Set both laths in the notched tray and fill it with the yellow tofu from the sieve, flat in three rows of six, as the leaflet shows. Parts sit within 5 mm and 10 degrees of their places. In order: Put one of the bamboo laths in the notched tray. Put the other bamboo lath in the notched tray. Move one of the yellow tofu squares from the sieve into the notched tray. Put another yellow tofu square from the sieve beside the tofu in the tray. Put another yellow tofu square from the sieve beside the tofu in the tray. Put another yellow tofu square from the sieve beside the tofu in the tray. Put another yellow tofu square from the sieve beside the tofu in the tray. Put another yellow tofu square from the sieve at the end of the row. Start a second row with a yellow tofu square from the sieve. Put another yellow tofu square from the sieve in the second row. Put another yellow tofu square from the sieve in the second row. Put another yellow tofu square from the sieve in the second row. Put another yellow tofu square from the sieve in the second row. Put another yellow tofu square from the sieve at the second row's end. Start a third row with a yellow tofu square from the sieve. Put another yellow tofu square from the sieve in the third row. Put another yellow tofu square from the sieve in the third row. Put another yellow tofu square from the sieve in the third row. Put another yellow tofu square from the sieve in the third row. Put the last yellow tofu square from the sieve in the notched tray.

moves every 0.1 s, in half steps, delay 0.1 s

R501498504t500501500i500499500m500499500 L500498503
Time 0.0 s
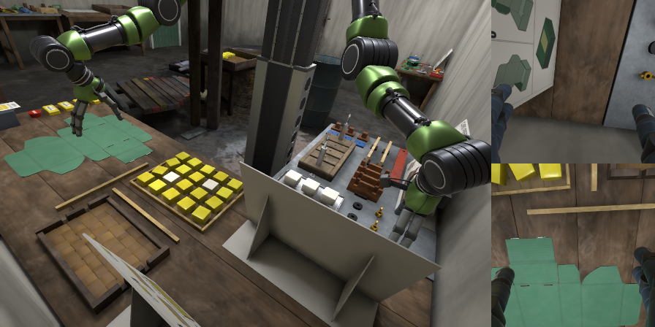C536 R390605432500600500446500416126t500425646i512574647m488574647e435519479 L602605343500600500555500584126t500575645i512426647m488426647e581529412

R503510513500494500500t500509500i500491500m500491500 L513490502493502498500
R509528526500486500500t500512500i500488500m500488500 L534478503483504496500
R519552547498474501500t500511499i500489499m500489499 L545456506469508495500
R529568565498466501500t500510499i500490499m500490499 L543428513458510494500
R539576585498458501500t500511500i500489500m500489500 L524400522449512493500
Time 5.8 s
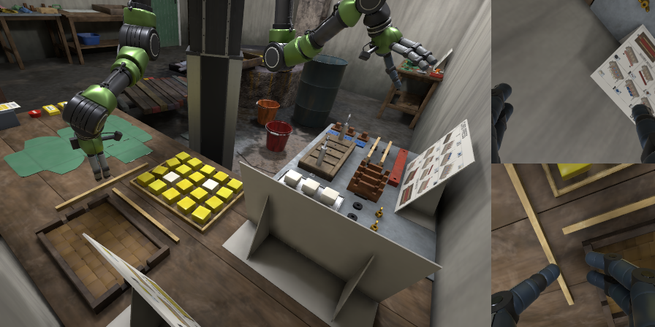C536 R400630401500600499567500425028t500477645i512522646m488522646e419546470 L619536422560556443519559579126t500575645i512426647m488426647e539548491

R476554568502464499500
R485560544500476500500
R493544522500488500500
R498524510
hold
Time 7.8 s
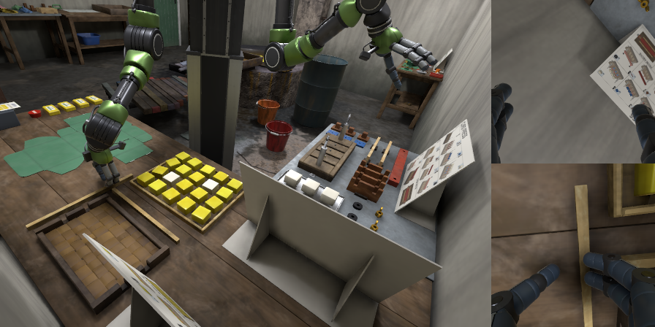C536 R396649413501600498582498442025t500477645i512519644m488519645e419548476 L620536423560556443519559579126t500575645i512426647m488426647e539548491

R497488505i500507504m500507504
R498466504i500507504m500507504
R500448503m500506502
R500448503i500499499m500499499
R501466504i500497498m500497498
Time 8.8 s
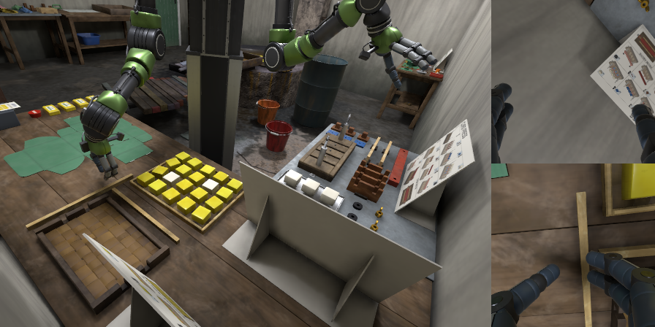C536 R395641413500600500581500442029t500477645i512522647m488522647e420548481 L620536422560556443519559579126t500575645i512426647m488426647e539548491

hold
R500500503500512500500
R500500503500524500500
R501500502500540500500
R503500500500552500500
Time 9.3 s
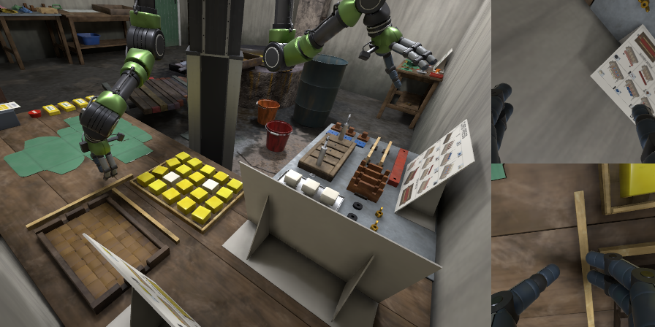C536 R395641413500600500578500437028t500477645i512522647m488522647e420548480 L619536422560556443519559579126t500575645i512426647m488426647e539548491

R504500502502560499500
R504498502500564500500
R503498503500566500500
R503498503500568500500
R503498503500568497500
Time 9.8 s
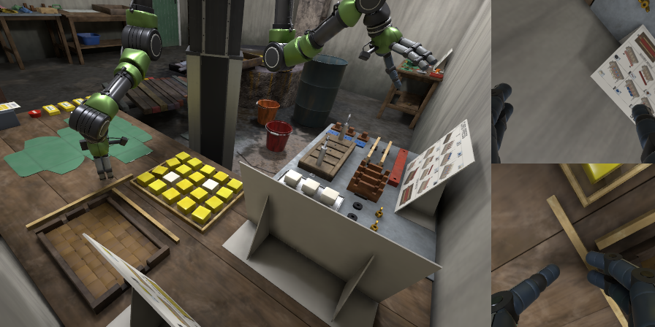C536 R396641413499600500545500411028t500477645i512522647m488522647e418547474 L619536422560556443519559579126t500575645i512426647m488426647e539548491

R503500503500566497500
R504500502502566499500
R503500500500566500500
R503498500500566500500
R503498503500566500500
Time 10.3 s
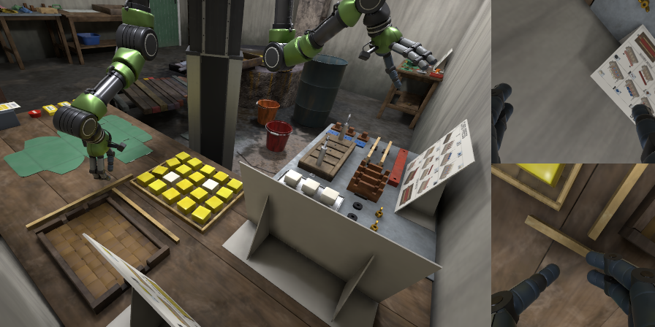C536 R397641413500600500497500400028t500477645i512522647m488522647e416547471 L619536422560556443519559579126t500575645i512426647m488426647e539548491

R503498503499566498500
R503500503499566498500
R504500502499566498500
R504498502502566499500
R504498502502566499500
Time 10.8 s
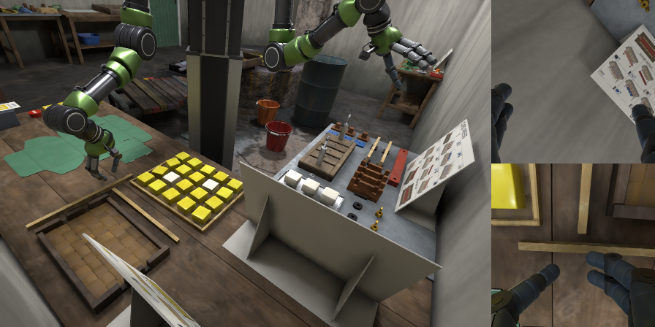C536 R398641413500600500450500414028t500477645i512522647m488522647e414547471 L619536422560556443519559579126t500575645i512426647m488426647e539548491

R503498503500566500500
R504500502499566498500
R504500502499568498500
R504500502499568498500
R503500503500566500500
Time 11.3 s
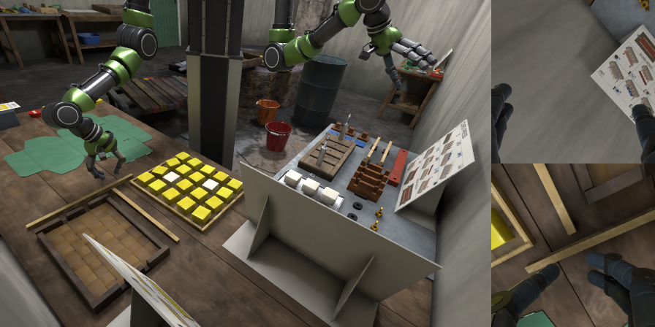C536 R399641413500600500415500448028t500477645i512522647m488522647e414547475 L619536422560556443519559579126t500575645i512426647m488426647e539548491

R503498503500566500500
R504498502500566500500
R504498502500566500500
R504500502498566501500
R504500502498566501500
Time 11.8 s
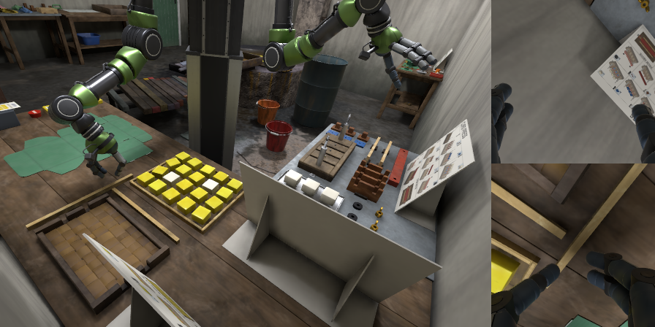C536 R399641413500600501400500495028t500477645i512522647m488522647e417548482 L619536422560556443519559579126t500575645i512426647m488426647e539548491

R503500503497566500500
R503498503499564498500
R503498503499562498500
R504500502500552500500
R503500500498542501500
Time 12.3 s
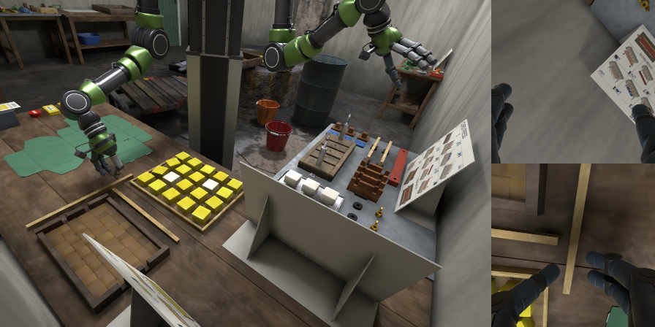C536 R400641414501600501409500542028t500477645i512522647m488522647e421549490 L619536422560556443519559579126t500575645i512426647m488426647e539548491

hold
R500498503498512501500
hold
R500500503
hold
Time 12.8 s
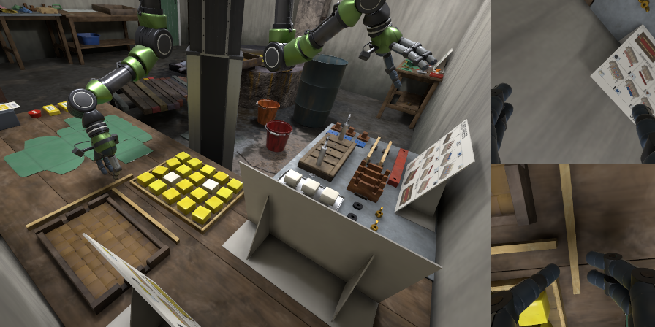C536 R401641413500600500419500559028t500477645i512522647m488522647e423549493 L619536422560556443519559579126t500575645i512426647m488426647e539548491

hold
R484500482
R469500458
R447498429
R436500413
R437500414500498500500
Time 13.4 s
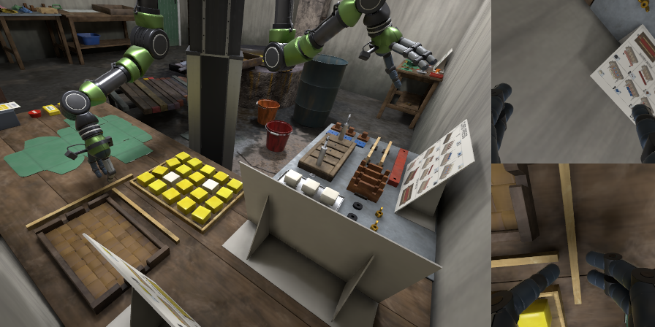C536 R396641408500600500419500559028t500477645i512522647m488522647e419549487 L620536422560556443519559579126t500575645i512426647m488426647e539548491

R449500431
R468498459
hold
R497498497
hold
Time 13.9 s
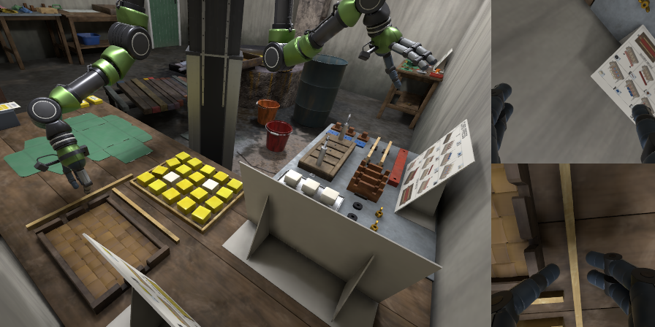C536 R387641394500600500419500558028t500477645i512522647m488522647e410546472 L619536422560556443519559579126t500575645i512426647m488426647e539548491

hold
hold
hold
R500516503
R498534504500502500500
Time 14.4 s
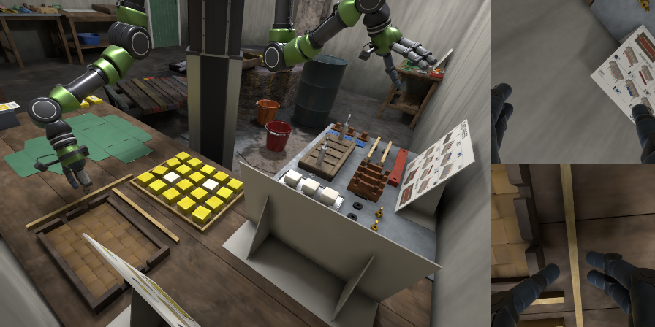C536 R387641394500600500419500558028t500477645i512522647m488522647e410546471 L619536422560556443519559579126t500575645i512426647m488426647e539548491

R498546504
R500546503
R500538500
R501532502
R500518500
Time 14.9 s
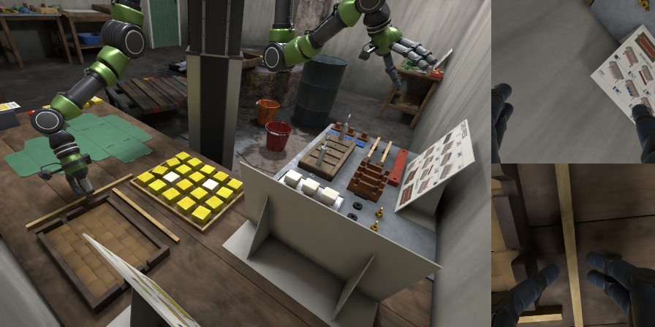C536 R387650394500600500419500559028t500477645i512522647m488522647e407544466 L619536422560556443519559579126t500575645i512426647m488426647e539548491

hold
hold
R500498503
hold
hold
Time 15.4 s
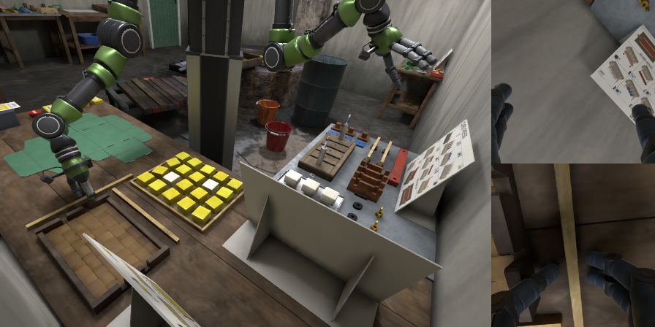C536 R387652394500600500419500559028t500477645i512522647m488522647e406544464 L619536422560556443519559579126t500575645i512426647m488426647e539548491

Rt500505500i500494500m500494500
hold
Rt500505500i500494500m500494500
Rt500505500i500494500m500494500
Rt500505500i500494500m500494500
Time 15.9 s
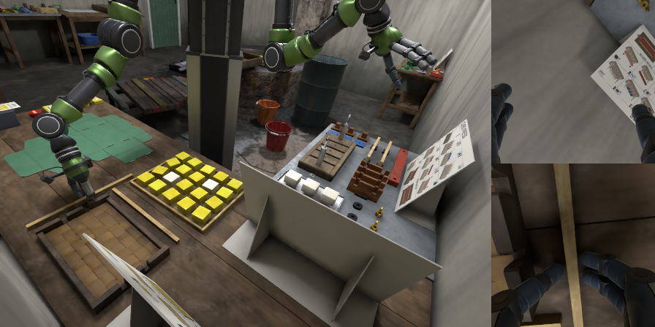C536 R387652394500600500419500559018t500481645i512517647m488517647e406544464 L619536422560556443519559579126t500575645i512426647m488426647e539548491

Rt500505500i500494500m500494500
Rt500505500i500494500m500494500
Rt500502499i500498499m500498499
Rt500506497i500495497m500495497
Rt500510495i500492496m500492496
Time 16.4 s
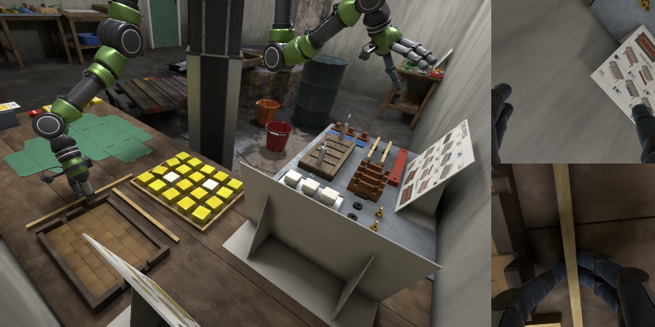C536 R386652394500600500419500559009t500486646i512512647m488512647e406544464 L619536422560556443519559579126t500575645i512426647m488426647e539548491

R499486498500498500500t500511495i500491496m500491496
R497460497500494500500
R493444492499484498500
R490444488497472500500
R485454486497460500500
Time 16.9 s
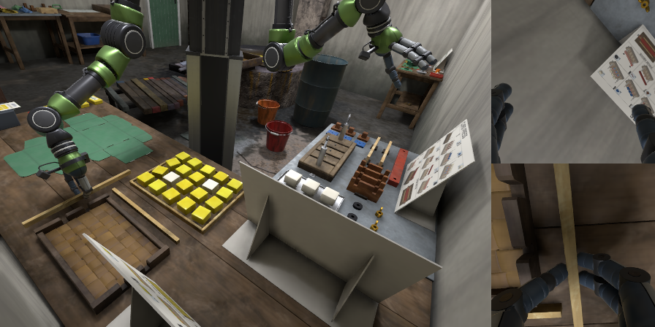C536 R386646393500600500416500554007t500487645i512511647m488511647e407545466 L619536422560556443519559579126t500575645i512426647m488426647e539548491

R483462486497454500500
R484468490498452501500
R486470496498452501500
R489472502500450503500
R491474505498450504500
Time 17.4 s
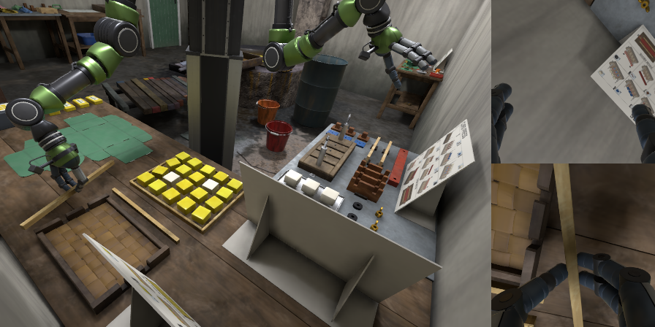C536 R383639391500600498403500523007t500487645i512511647m488511647e405543463 L619536422560556443519559579126t500575645i512426647m488426647e539548491

R494476508500450506500
R496480511500452506500
R499484511501450504500
R499488511501450504500
R502490511501450504500
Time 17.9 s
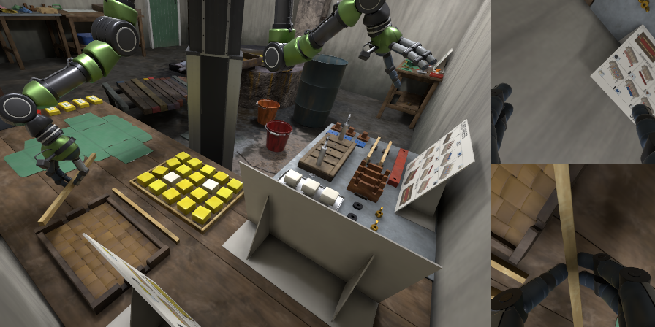C536 R381634392497600497401497486007t500487645i512511647m488511647e404542461 L619536422560556443519559579126t500575645i512426647m488426647e539548491

R503492513501452504500
R506492513501452504500
R506494513500452503500
R508494512500450503500
R509496513500450503500
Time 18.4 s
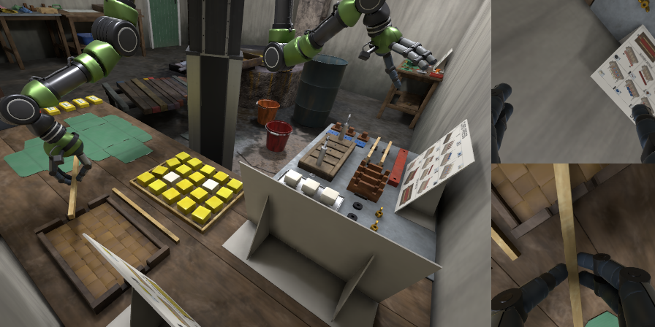C536 R382633394496600495413494452007t500487645i512511647m488511647e405542459 L619536422560556443519559579126t500575645i512426647m488426647e539548491

R510496512501450504500
R513496512503452503500
R513496510503452503500
R515496508501450502500
R516496507501450502500
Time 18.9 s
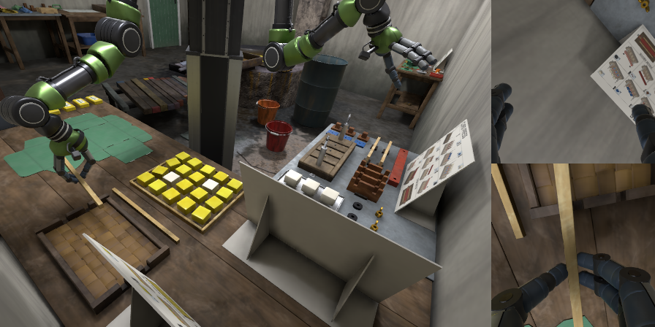C536 R384633396495600495433493426007t500487645i512511647m488511647e407542459 L619536422560556443519559579126t500575645i512426647m488426647e539548491

R516494507501450502500
R518492506501452502500
R517492504501452502500
R518490503500452500500
R520490502500450500500t500509496
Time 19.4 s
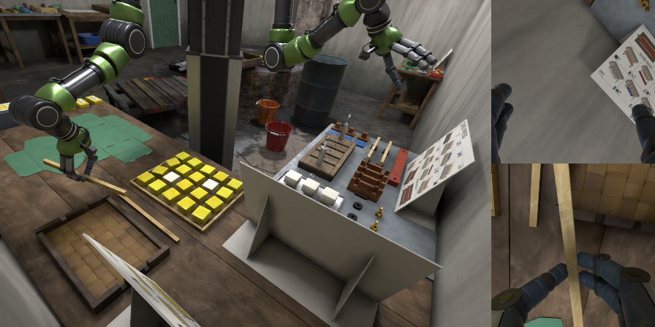C536 R388631397497600494468493406007t500487645i512511647m488511647e410543460 L619536422560556443519559579126t500575645i512426647m488426647e539548491

R521488500500450500500
R520486499501450502500
R521484497501450502500
R523482496501450502500
R523482496500452500500
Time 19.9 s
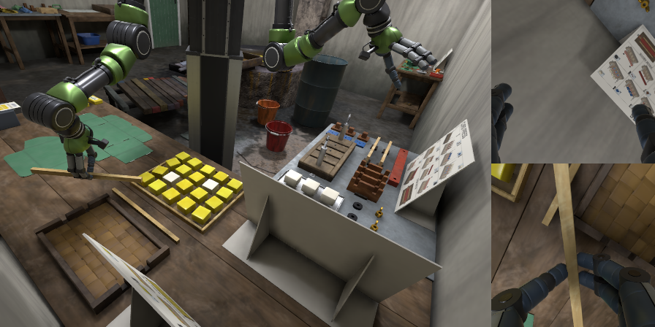C536 R393629397499600493505494400007t500487645i512511647m488511647e414544462 L619536422560556443519559579126t500575645i512426647m488426647e539548491

R525478495500452500500
R523476493500452500500
R525472492501450502500
R525470492501450502500
R528468492503450500500
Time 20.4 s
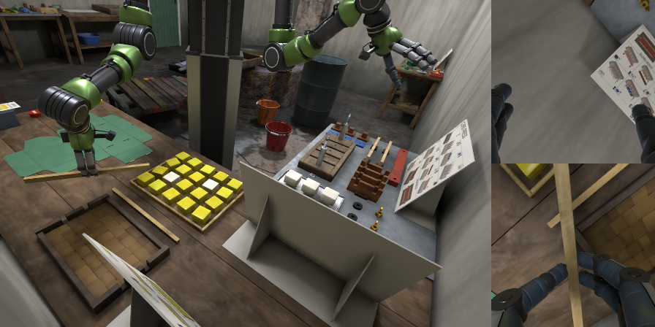C536 R398624395501600494540494409007t500487645i512511647m488511647e417545465 L619536422560556443519559579126t500575645i512426647m488426647e539548491

R529464491503450500500
R528460489501450502500
R529458488501452502500
R531454490501452502500
R532450491501452502500
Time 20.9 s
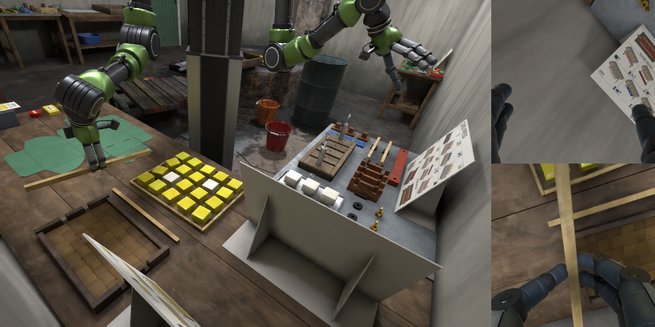C536 R404616392502600496570496429007t500487645i512511647m488511647e420546467 L619536422560556443519559579126t500575645i512426647m488426647e539548491

R533446493501450502500
R533442493501450502500
R535438491501450502500
R534434494501450502500
R536430496501452502500
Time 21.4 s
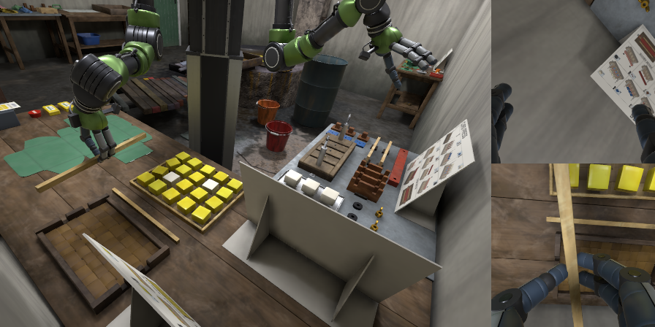C536 R412604390502600498591497459007t500487645i512511647m488511647e422547470 L619536422560556443519559579126t500575645i512426647m488426647e539548491

R537426500501452502500
R538422502501450502500
R536416506503450503500
R536412508501450504500
R534410513500452503500
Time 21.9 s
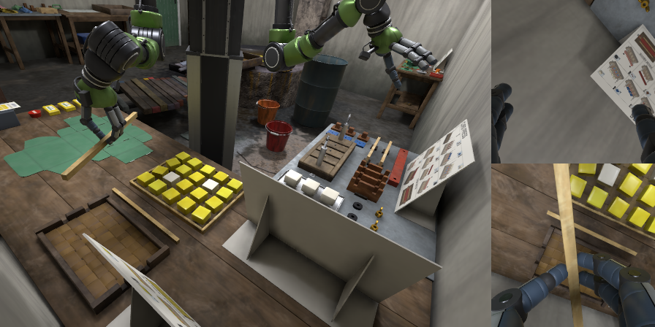C536 R420588390500600500600500495007t500487645i512511647m488511647e424547473 L619536422560556443519559579126t500575645i512426647m488426647e539548491

R533412517500454503500t500508497i500491496
R528418518500458503500
R523430517500464503500
R515450514500474500500
R508472509500486500500
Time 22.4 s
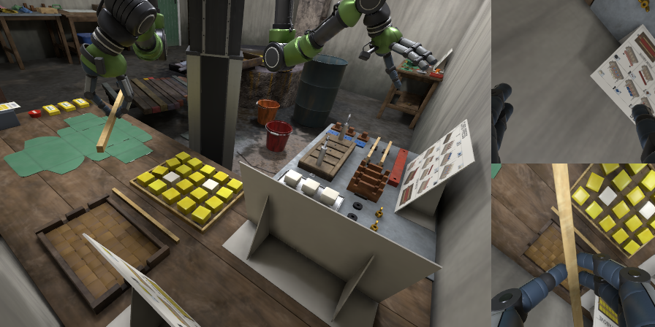C536 R426570393498600499596502526007t500487645i512511646m488511647e425548476 L619536422560556443519559579126t500575645i512426647m488426647e539548491

hold
hold
hold
R497500503
R497506503 L498504501
R498516504e500516500 L498514501e502516499
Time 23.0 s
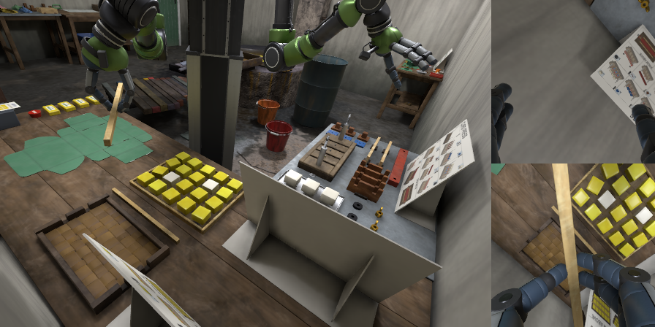C536 R427568393498600499595502530007t500487645i512511646m488511647e425548476 L619536422560556443519559579126t500575645i512426647m488426647e539548491

R500528503e500530497 L497528503e502530499
R500542503e500546497 L498542504e502546499
R498552501e502550499 L500552503e500552500
R498564501e500554503 L500564503e497554505
R498560501e498554501 L498560501e495554504
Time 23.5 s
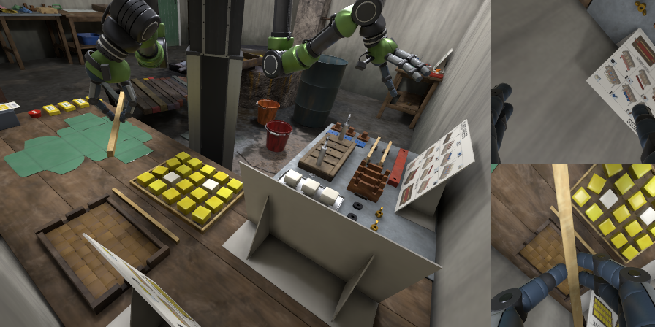C536 R427576394498600499595502530007t500487645i512511646m488511647e425554476 L619544422560556443519559579126t500575645i512426647m488426647e539555492

R498556501e500552500 L497556503e498552501
R498550504e500552500 L497550503e500552500
R498552504e500552500 L498552504e500552500
R500552503e500552500 L500552503e500552500
R498550501e500552497 L500550503e502552499
